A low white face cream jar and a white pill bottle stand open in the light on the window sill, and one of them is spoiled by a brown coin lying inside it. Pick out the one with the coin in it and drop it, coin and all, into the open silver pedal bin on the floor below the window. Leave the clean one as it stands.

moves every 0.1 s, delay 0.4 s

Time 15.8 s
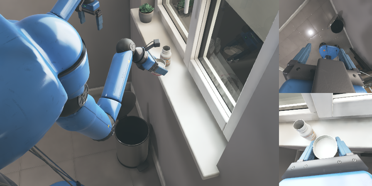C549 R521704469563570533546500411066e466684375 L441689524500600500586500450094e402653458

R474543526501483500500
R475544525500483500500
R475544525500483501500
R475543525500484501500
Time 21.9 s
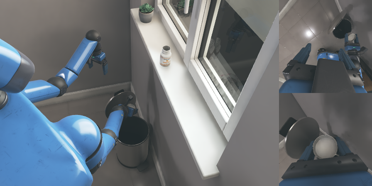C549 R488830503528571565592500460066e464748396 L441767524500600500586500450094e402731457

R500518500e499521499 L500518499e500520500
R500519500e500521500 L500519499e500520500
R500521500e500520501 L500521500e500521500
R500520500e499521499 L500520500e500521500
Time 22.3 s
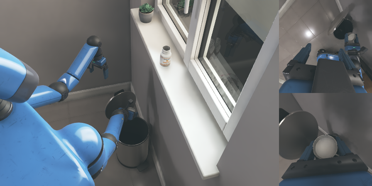C549 R488839503528571565592500460066e464757396 L441775524500600500586500450094e402740457

R499519500e499522499 L499519500e500521500
R499519500e499521499 L500520500e500521500
R500519500e500521500 L500520499e500521500
R500521500e500520501 L500521499e500521500
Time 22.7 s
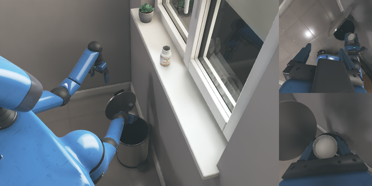C549 R488848503528571565592500460066e464766397 L441785524500600500586500450094e402749457

R500520500e500521499 L500520500e500521500
R500520500e500522499 L500521500e500521500
R500520499e500521499 L500520500e500521500
R500520500e500520500 L499520499e500521500
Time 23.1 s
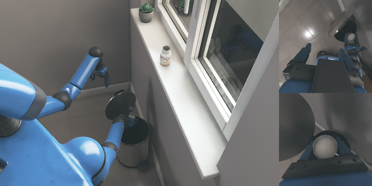C549 R488857503528571565592500460066e464775397 L441793524500600500586500450094e402758457

R500519500e500521499 L499519500e500521500
R500516500e499524496 L500517500e500520501
R500512500e499524493 L500512500e501516501
R500507500e499514496 L500506499e501510501
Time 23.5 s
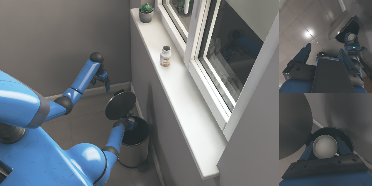C549 R488866503528571565592500460066e464784397 L441803524500600500586500450094e402767457

hold
L500500500
hold
hold
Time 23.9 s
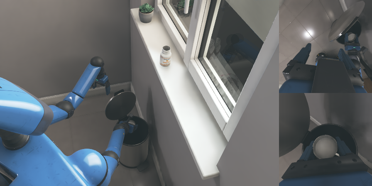C549 R488873503528571565592500460066e464793395 L441809524500600500586500450094e402774458

R500500499500500500528
hold
hold
hold
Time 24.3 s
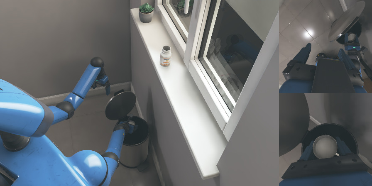C549 R488873503528571565592500460066e464793395 L441810524500600500586500450094e402774458

hold
hold
hold
R500495499
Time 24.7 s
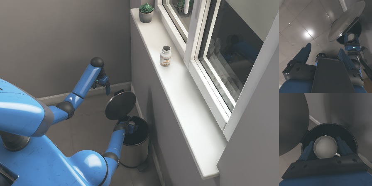C549 R488873503528571565592500460085e464793395 L441810524500600500586500450094e402774458

R499488498
R499476495
R498463492
R498455490
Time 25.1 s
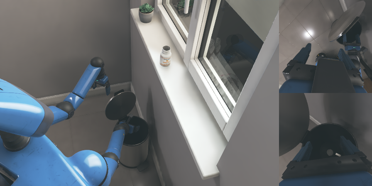C549 R488872503528571565592500460094e464794394 L441810524500600500586500450094e402774458

R498452490
R498457491
R499469494
R500483497
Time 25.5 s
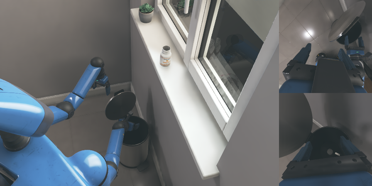C549 R487857499528571565592500460094e463801383 L441810524500600500586500450094e402774458

R500493499
hold
hold
hold
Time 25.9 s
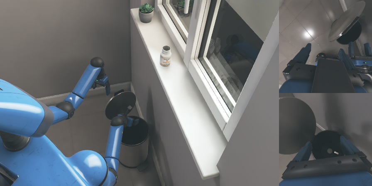C549 R487843497528571565592500460094e462803379 L441810524500600500586500450094e402774458

hold
hold
hold
hold
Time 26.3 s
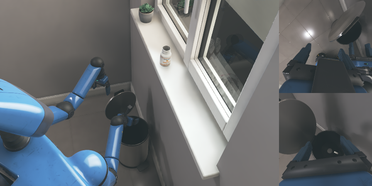C549 R487843496528571565592500460094e462803379 L441810524500600500586500450094e402774458

hold
hold
hold
hold
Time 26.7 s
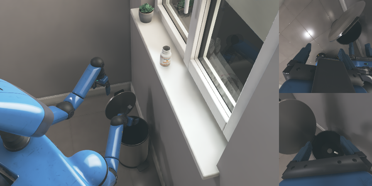C549 R487843496528571565592500460094e462803379 L441810524500600500586500450094e402774458

done
